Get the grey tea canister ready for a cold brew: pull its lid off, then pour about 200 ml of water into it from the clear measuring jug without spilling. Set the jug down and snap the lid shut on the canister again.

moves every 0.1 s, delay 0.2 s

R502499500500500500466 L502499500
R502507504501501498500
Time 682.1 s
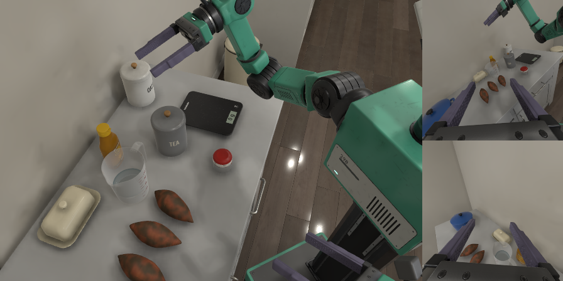C552 R468616392420531449452518586080e543663433 L535641302434533567575529559080e619676251

R501520512503503495500
R501532518505505491500 L501500500
R501539522506506488500
R502541523507507486500
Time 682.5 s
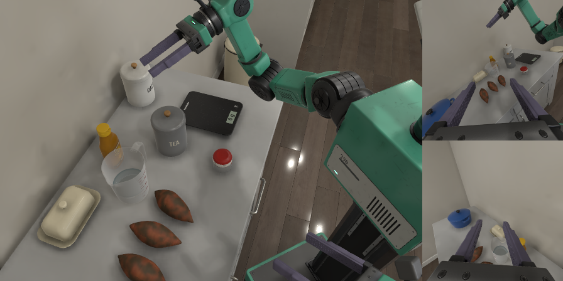C552 R468622395420536452455518588046e544664433 L536641302434533567575529559080e619676251

R502540523508508485500
R502539522508508485500
R503537522508508485500
R503536522508508485500
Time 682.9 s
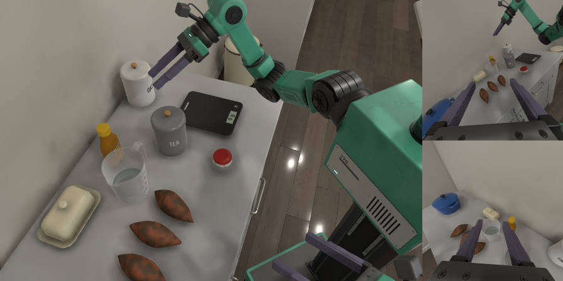C552 R468640405426557465469516594046e549667434 L535641303434533567575529559080e619676251

R503536522508508485500
R503537522508508485500
R504538523508508485500
R504538522507507486500
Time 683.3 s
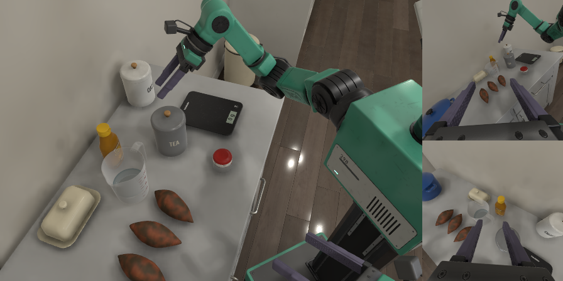C552 R468657415438576481483510598046e552665436 L535641303434533567575529559080e619676251

R504536521506506487500
R503530518505505490500
R503523514504504494500
R502514509503502496500
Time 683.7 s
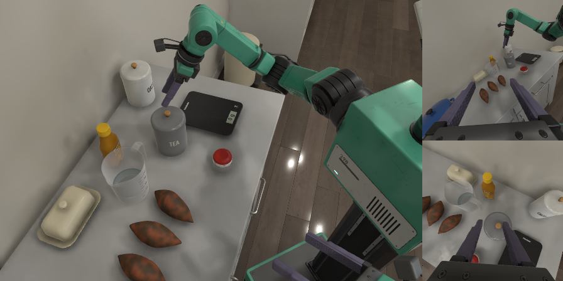C552 R469672424452588494494504600046e554664438 L535641303434533567575529560080e619676251

R502505503
hold
hold
hold
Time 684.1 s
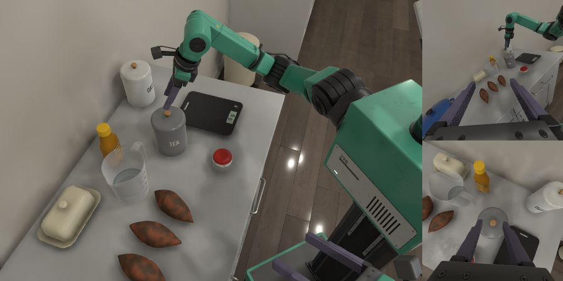C552 R470679428458591499497500600046e555663439 L535641303434533567575529559080e619676251

R501499500
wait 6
R502498500
R503498499
hold
hold
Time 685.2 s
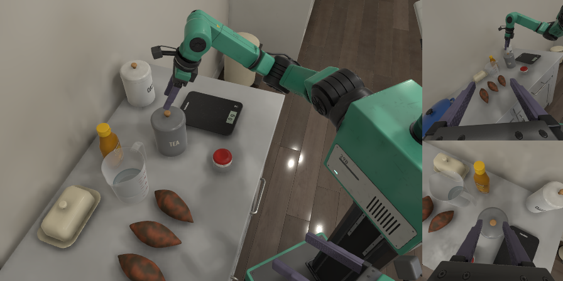C552 R470679428458591499497500600046e555663439 L535641303434533567575529559080e619676251

R501501500
R500510501
R499520501
R499525501
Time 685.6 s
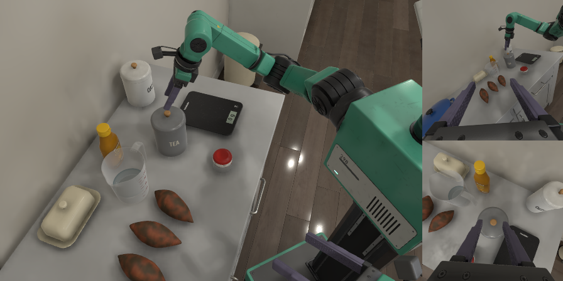C552 R470679428458591499497500600046e555664439 L535641303434533567575529559080e619676251

R499525501
R500521501
R501515500
R502508499
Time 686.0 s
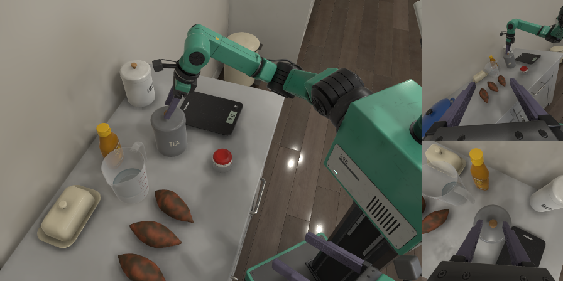C552 R469691428458591499497500600046e558667437 L535641303434533567575529559080e619676251

hold
R501499500
hold
R501499500500500500460
R501499500500500500460
R502499500500500501460
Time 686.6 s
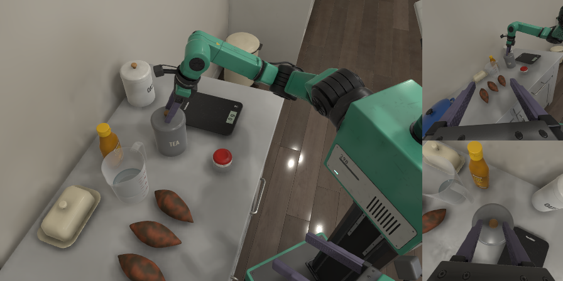C552 R469694428458591499497500600046e559669436 L535641303434533567575529559080e619676251

R502499499500500501478
hold
hold
hold
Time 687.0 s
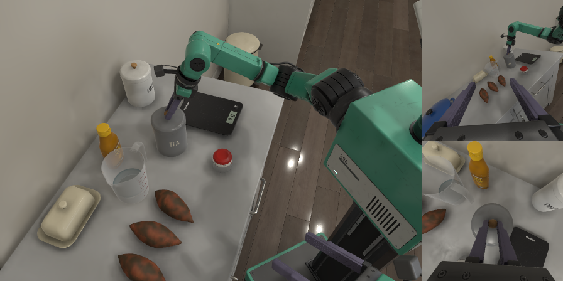C552 R469694428458591499497500600019e560669436 L535641303434533567575529559080e619676251

hold
R501498500
R501494500
R501490500
R501485500
R502482500
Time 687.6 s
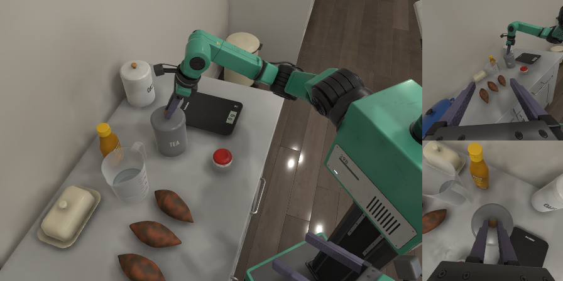C552 R469693428458591499497500600019e560669437 L535641303434533567575529559080e619676251

R502481499
R501482499e492495500
R501489500
hold
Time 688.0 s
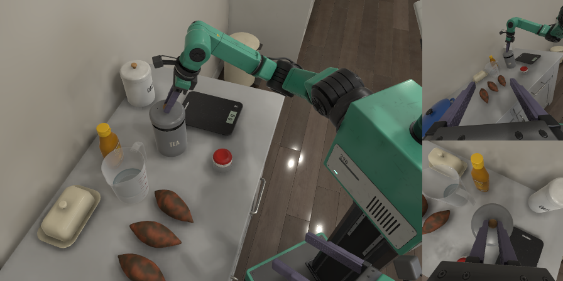C552 R469685428458591499497500600019e557666438 L535641303434533567575529559080e619676251

hold
R505490490500501500500
R509479480500502500500
R512472472500503500500e493483508
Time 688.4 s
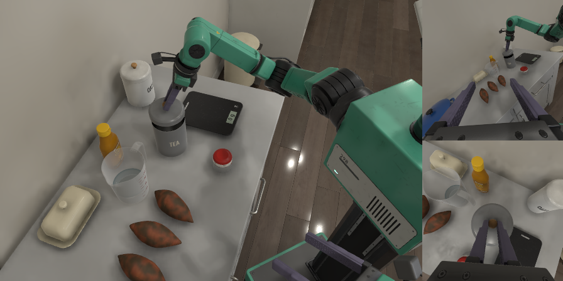C552 R469684428458591499498500600019e556666437 L535641303434533567575529559080e620676252

R514470467500504500500e492475511
R516472462500504500500e489472509 L502499499
R517479459499505500500e488476505
R515501462499506500500
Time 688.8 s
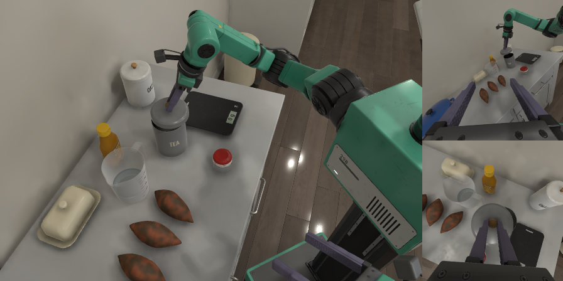C552 R474672415457590502503499600019e553659440 L535641303434533567575529559080e619676251

R513524469499505499500
R509539479499505500500
R505547489499506500500
R504550496499506500500
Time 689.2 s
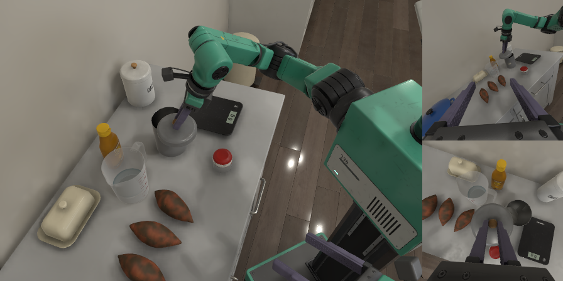C552 R479676400458591505511499599019e550654441 L535641302434533567575529560080e619676251

R503550498500505500500
R502550498500505500500
R502548499500505500500
R502543500
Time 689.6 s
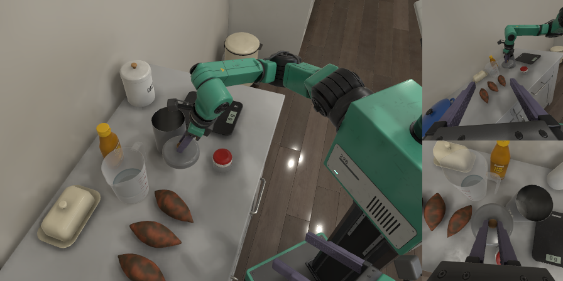C552 R480698398459591509520499598019e556661441 L535641303434533567575529559080e619676251

R502537500499502501500
R502530501499502501500
R501522501500501500500
R501516500
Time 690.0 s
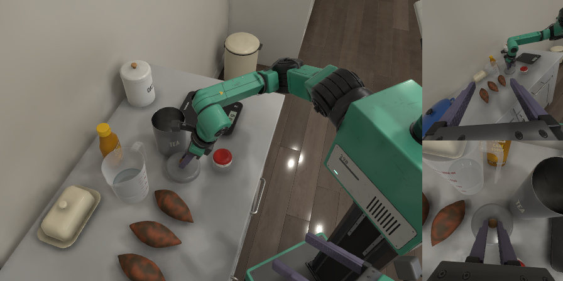C552 R481717398459591510525500597019e560665439 L535641302434533567575529560080e619676251

R501510499
R501505500
hold
hold
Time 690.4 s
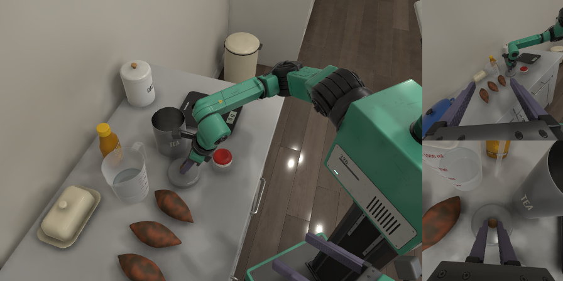C552 R481724398459591511525500597019e560667438 L535641302434533567575529560080e619676251

hold
R501499500500500500513
hold
hold
hold
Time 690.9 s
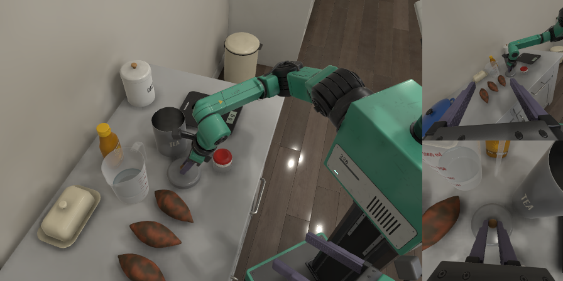C552 R481724398460591511525500597028e560667438 L535641302434533567575529559080e619676251

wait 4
R501494500
R501485500
R500475500500501501500
R499467501500502503500
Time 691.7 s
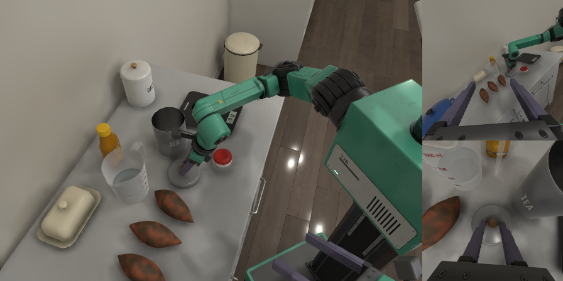C552 R481724398460591511525500597032e560667438 L535641302434533567575529559080e619676251

R494461502501502505500
R488457504501503506500
R479458506501504506500
R470465508501504506500
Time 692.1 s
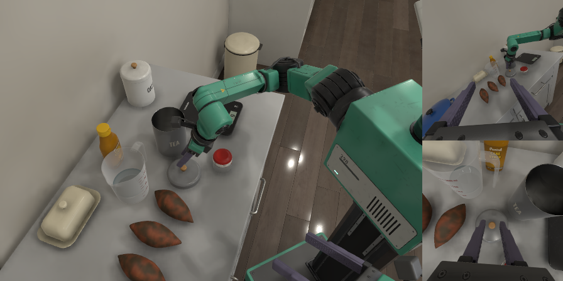C552 R479710398456589512527501596032e559664440 L535641302434533567575529559080e619676251

R466475510501504506500
R467484510500503506500
R472490508500502505500
R479494507
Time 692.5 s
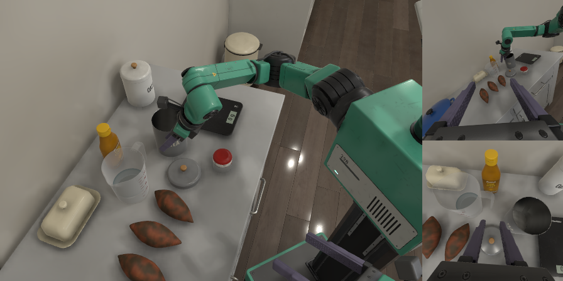C552 R467695402449585516533502594032e550659439 L535641302434533567575529560080e619676251

R487496504501500502500
R495498501500500502500
hold
hold
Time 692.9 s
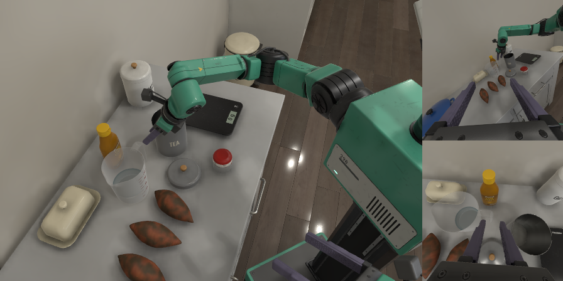C552 R457692405446582517535503594032e545655438 L535641303434533567575529560080e619676251

hold
hold
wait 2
R501513499
R499527498
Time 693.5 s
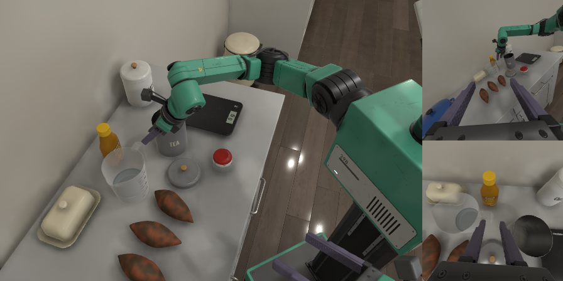C552 R456692405445582517535504594032e546656438 L535641302434533567575529559080e619676251

R492535501
R485538504
R482536505
R482530505
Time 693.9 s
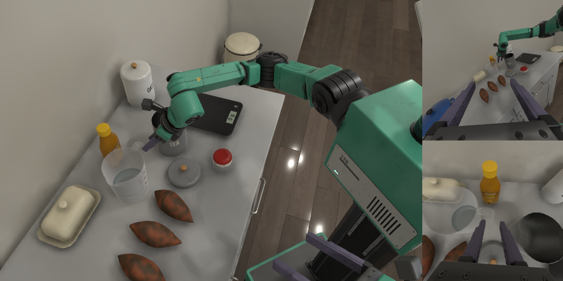C552 R455702405445582517535504594032e546658437 L536641302434533567575529560080e619676251

R486523505
R491516504
R496508502
hold
